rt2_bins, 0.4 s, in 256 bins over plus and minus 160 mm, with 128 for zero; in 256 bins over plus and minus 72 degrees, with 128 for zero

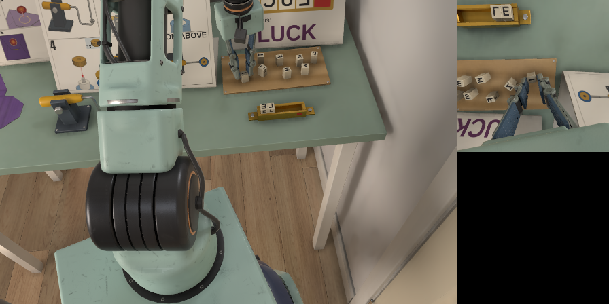R 483 -294 860, 0 0 -100, 8 100 0, 21. Base. Camera -209 -38 1560, 55 -15 -82, -37 -92 -8

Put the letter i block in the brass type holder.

0 128 128 130 128 128 128 234 128 128 128
